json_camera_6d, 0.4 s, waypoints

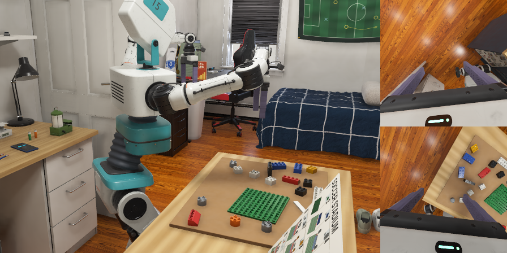R 301 -66 1577, -1 96 28, 2 28 -96, 128. L -7 -247 2085, -1 96 28, 47 25 -85, 128. Base. Camera 610, 1 -96 -28
{"right": {"position": [0.301, -0.066, 1.577], "rotation": [1.000, 0.005, 0.024, 0.022, 0.276, -0.961], "gripper": 0.128}, "left": {"position": [-0.007, -0.247, 2.085], "rotation": [0.884, -0.119, 0.452, 0.467, 0.252, -0.847], "gripper": 0.128}, "base": [0.000, 0.000, 0.000]}

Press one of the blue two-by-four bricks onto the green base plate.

{"right": {"position": [0.324, -0.013, 1.562], "rotation": [1.000, 0.005, 0.024, 0.022, 0.276, -0.961], "gripper": 0.075}, "left": {"position": [-0.007, -0.247, 2.085], "rotation": [0.884, -0.119, 0.452, 0.467, 0.252, -0.847], "gripper": 0.128}, "base": [0.000, 0.000, 0.000]}
